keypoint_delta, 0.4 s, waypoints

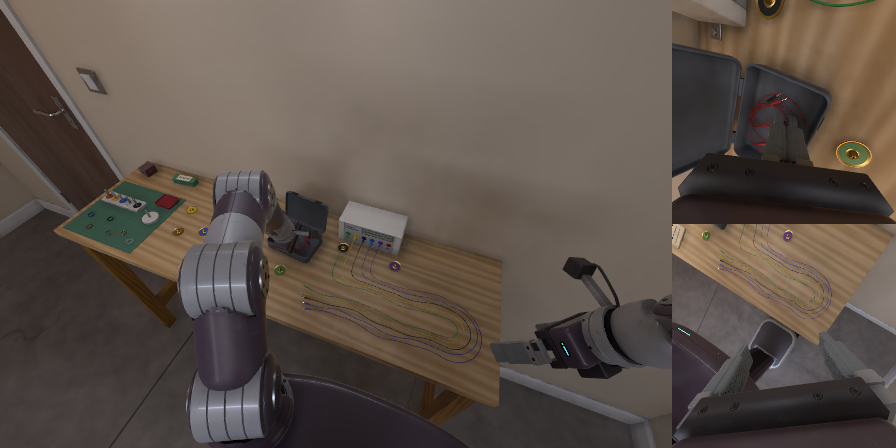R 306 487 181, -24 93 29, 93 13 35, 94. L -129 770 604, 15 91 38, -32 41 -85, 5. Base. Head 21 48. Camera 807, 0 74 67, 100 0 0

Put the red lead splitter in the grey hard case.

R500500500500500500500500500 L502516502502498504498502496 B500499500
